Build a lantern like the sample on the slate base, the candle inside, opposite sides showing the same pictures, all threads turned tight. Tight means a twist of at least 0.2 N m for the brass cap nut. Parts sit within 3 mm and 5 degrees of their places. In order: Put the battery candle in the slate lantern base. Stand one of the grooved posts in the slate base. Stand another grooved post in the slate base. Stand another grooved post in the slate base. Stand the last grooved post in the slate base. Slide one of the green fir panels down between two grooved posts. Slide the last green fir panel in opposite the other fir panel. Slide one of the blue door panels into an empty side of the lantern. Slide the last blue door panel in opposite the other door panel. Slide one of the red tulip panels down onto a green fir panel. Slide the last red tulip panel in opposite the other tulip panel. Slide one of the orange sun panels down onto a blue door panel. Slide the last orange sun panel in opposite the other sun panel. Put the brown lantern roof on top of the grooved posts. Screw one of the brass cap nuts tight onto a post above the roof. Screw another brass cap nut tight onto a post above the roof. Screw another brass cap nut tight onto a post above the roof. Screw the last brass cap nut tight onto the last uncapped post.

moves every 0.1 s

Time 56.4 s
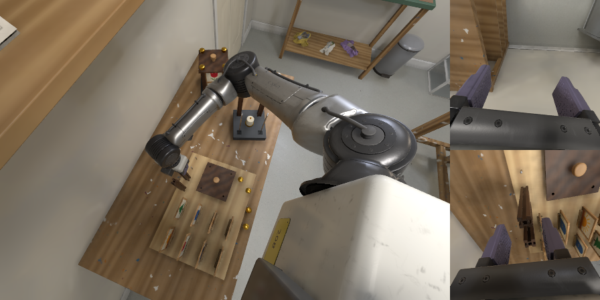C569 R457666297500600500594500465049e516604351 L414647135500600500453500412094e466566082 E438568

R500510501
R500520500
R500526500
R500525500
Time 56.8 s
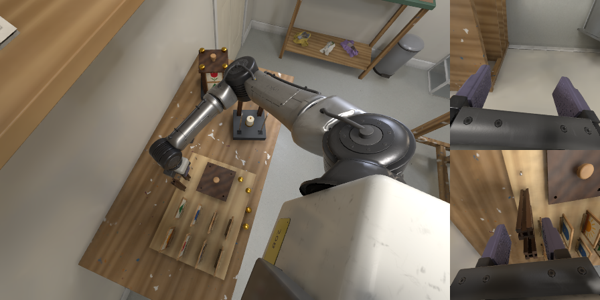C569 R456674297500600500594500465049e516607349 L414647135500600500453500412094e466566082 E438568

R500520500
R500515500
R500507500
hold
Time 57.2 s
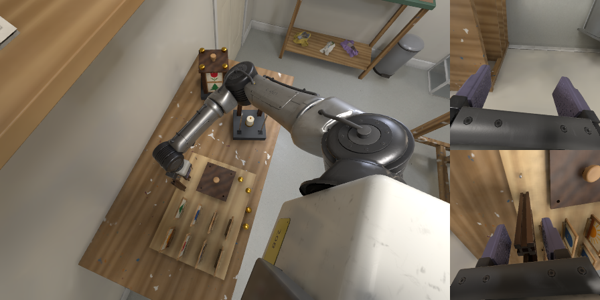C569 R456679297500600500594500465049e516610348 L414647135500600500453500412094e466566082 E438568

R500500500
R500500500500500500460
R500500500500500500460
R500500500500500500460
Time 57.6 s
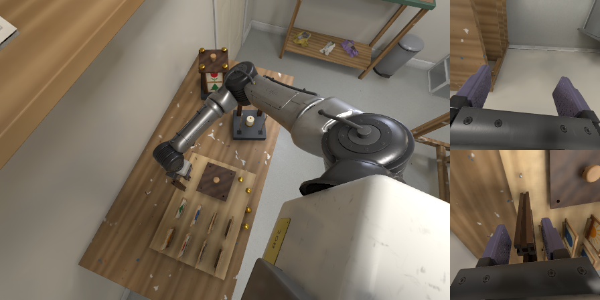C569 R457679297500600500594500465043e516610347 L414647135500600500453500412094e466566082 E438568

hold
R500500500500500500461
hold
hold
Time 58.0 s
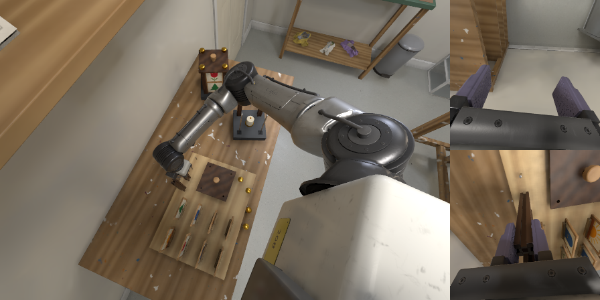C569 R457679297500600500594500465022e516610347 L414647135500600500453500412094e466566082 E438568

hold
hold
hold
R500487500
